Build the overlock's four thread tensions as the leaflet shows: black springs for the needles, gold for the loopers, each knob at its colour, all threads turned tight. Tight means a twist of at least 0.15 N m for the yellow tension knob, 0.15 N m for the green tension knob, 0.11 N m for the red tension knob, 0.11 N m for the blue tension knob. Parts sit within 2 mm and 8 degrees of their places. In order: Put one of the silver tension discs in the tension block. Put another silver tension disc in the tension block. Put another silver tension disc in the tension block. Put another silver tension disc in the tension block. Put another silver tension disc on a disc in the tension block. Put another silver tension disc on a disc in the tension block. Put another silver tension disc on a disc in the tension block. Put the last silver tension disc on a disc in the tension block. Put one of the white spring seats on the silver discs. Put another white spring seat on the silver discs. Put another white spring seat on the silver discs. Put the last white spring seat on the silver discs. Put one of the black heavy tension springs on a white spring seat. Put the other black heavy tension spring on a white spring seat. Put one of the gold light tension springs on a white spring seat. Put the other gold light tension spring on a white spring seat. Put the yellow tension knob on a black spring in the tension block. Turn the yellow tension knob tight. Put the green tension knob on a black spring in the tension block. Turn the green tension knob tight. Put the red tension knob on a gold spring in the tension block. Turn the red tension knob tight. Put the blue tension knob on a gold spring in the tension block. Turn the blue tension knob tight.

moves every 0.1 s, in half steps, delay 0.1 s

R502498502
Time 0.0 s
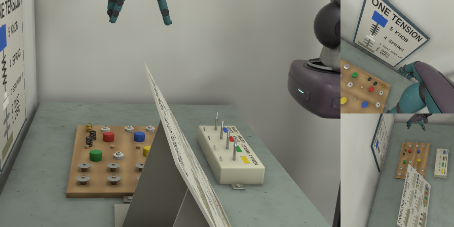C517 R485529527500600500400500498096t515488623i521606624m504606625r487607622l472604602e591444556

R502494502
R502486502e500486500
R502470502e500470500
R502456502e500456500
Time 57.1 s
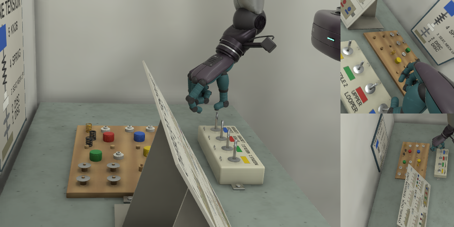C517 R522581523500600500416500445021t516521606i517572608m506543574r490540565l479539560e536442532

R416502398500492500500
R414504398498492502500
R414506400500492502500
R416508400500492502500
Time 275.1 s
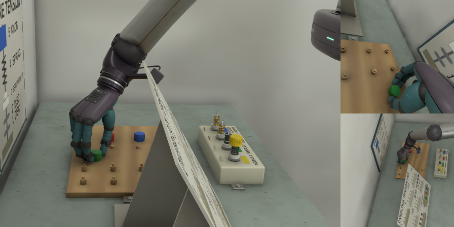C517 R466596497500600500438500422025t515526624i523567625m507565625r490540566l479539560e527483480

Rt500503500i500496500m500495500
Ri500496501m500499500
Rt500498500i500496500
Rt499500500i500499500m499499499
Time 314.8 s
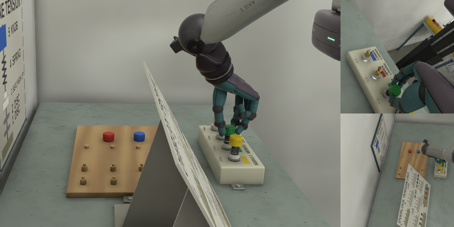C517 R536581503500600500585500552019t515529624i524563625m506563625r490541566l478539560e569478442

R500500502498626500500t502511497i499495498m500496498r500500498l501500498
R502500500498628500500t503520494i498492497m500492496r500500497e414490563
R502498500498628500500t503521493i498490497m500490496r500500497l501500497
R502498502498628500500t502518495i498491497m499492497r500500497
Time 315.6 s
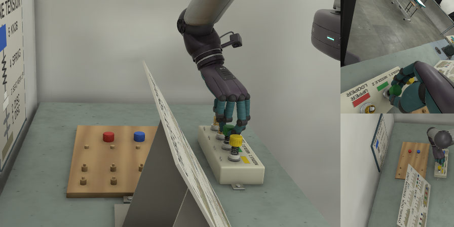C517 R536582504500600500545500411016t515531624i524561625m506562625r490540560l479539555e540472465

R502498502500628500500t502517495i498492497m500493497r500501497l500501498e480468540
R502498502500628502500t502519494i498491497m500492497l500501498
R502498502500628502500t503521492i498490496m500491496l500501498e498466522
R502498502500626502500t503521493r499501499
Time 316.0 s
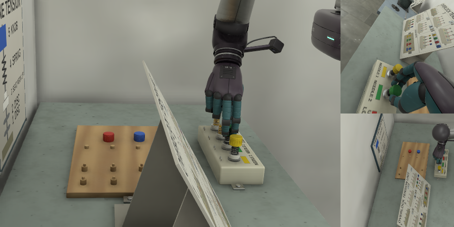C517 R536582503501600500477500403016t514530624i524561625m506562625r490541558l479540553e538468470

R500498502500628502500l500501499e520462496
R500498502500628502500r500501499
R502498502500624500500e551454466
R502498504502604500500
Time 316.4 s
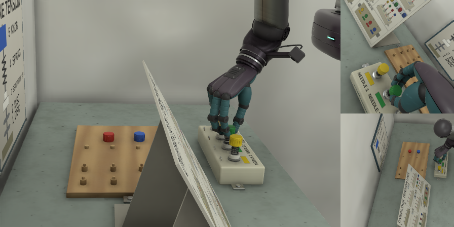C517 R536582503500600500410500457016t513530624i524561625m506562625r490542556l478542551e542459470

R502498504502584500500
R502498504502570502500t506518495i498492498m499492497r499501499
R502498504502564502500t507520493i498491497m499490496
R502498502502562500500t508521493i498490497
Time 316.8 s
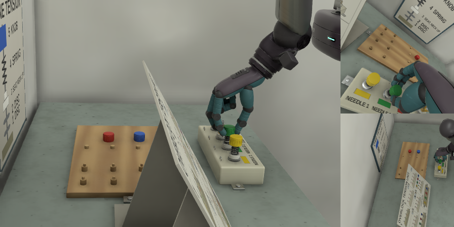C517 R536582503500600500400500508015t511531624i524561625m506562625r490543556l478542551e551453465

R502498502500560500500
R502498502500542500500
R502498502500522500500
Rt510521493
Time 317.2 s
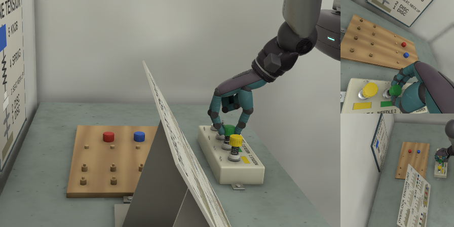C517 R536582503500600500408500539015t510531623i524561625m506562625r489543556l478542551e557450462

hold
hold
R502498504500492500500t506511497i499495498m500495498
R502498504500480500500t499500500i500499500m500499500
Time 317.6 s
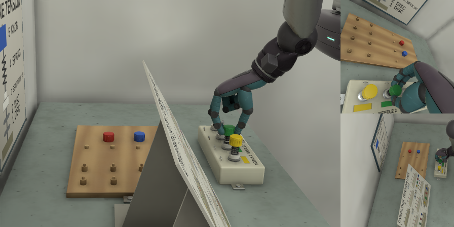C517 R536582503500600500408500540015t511531624i524561625m506562625r489543556l478542551e557450461

R500498504500446500500t500498500i500502500m500502500e460520519
R500498504500414500500t500496500i500504500m500504500
R502500502500390500500
R504500500498380500500e426552544
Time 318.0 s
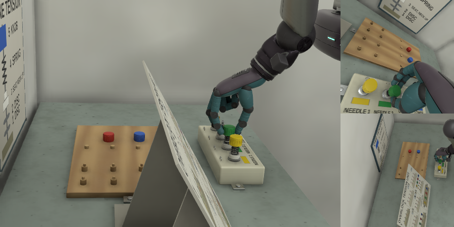C517 R535581504500600501400500504022t511527624i524564625m506565625r489543556l478542551e548455466

R506500499496378500500
R506498499496378498500e453548530
R506498501498378498500t502501500i500501500r500499504l500499503
R506498505498378500500t503500500i499502500
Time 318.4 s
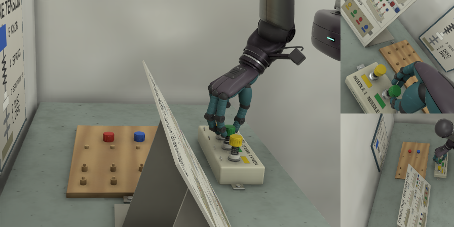C517 R535582503500600501424500435024t511526624i525565625m507567625r489543556l478542551e539463471

R504498504498378500500t503500501r500498507l501498506e486540495
R504500504498378500500
R504500502500378498500t501500500r500499504l501499504
R502500502500380498500e515534465
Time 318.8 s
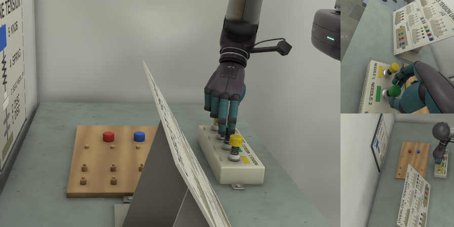C517 R536582503499600500488500401025t514526625i524567625m507567625r490541563l479539557e538469469

R502498504500380498500t501500500r500500502
R502498504500380498500l500500501
R502498502500380500500e539528449
R500498502500388500500
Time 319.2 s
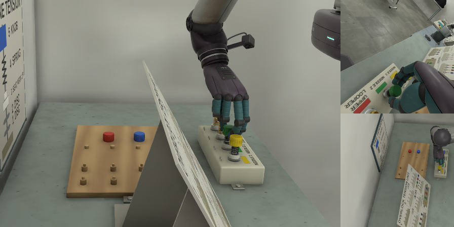C517 R536582504500600500551501414025t514526624i524567625m507567625r490540565l479539559e541473463

R500500502500422498500
R500500502500462498500
R502500502
hold
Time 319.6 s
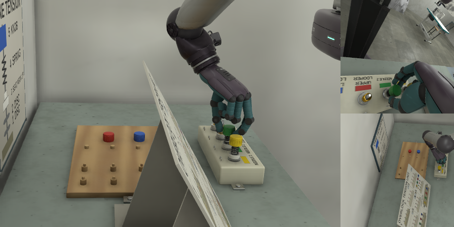C517 R535582504500600500588500452025t515526624i524567625m507567625r490540566l478539559e547476457

R504498500500500500500
Rt500505500i500496500m500495500
R502498502500508500500
R502500502500518500500t500505500i500496500m500495500
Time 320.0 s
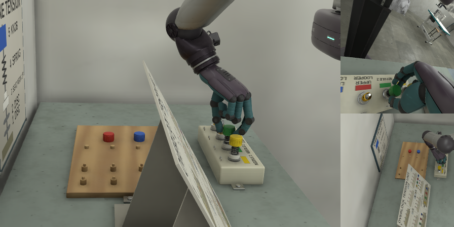C517 R536581503500600500588500452021t515528625i524565625m507564626r490540566l478539559e547476457

R502500502500536500500t501500500i500495500m500499500
R502500502500550502500t501506498i500498499m500496498e480496522
R502500502500560502500t502515495i499496498m499492496r500500498l501500498
R502498502500564502500t503521493i498493497m499490495r500500497
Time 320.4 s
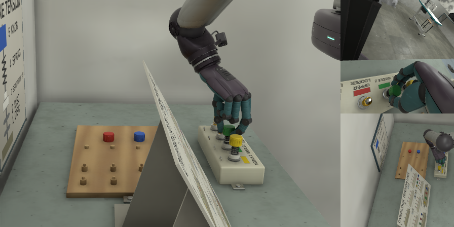C517 R536582503500600500575500433018t514529624i524562625m507563626r490540565l478539559e544475460

R502498502498564500500m499490496l501501497
R502498500498564500500t506521493i498491497m500489496r500500497
R502498500500564500500t507522493r500500497l501500498e484488525
R504498502500564500500t509522493l500500498
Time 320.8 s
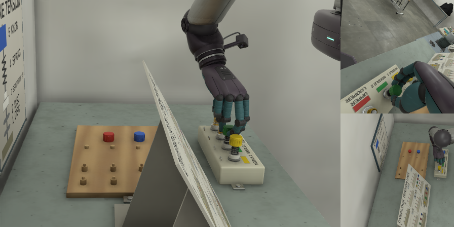C517 R536582504500600500548500412015t511531624i523562625m506562625r490540562l479540556e541473464

R502498502500564502500r500501497l500500498
R502498502500562502500t512522493m498489495l500500498e490486519
R502498502500550500500
R502498502500536500500t514522493m499488495r500501497l500501498
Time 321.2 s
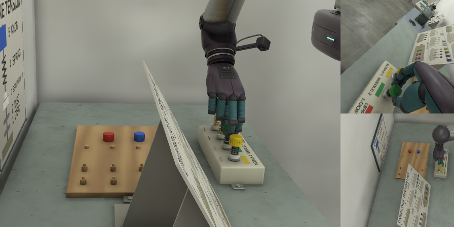C517 R536582503500600500506500400014t508532623i523561624m506562625r490541559l479540553e538470469

R502498502500528500500
R504498502500524500500t516522493r500501498
R504498502500522500500
R504498502500522500500t517522492i498492497r500501499l500501499
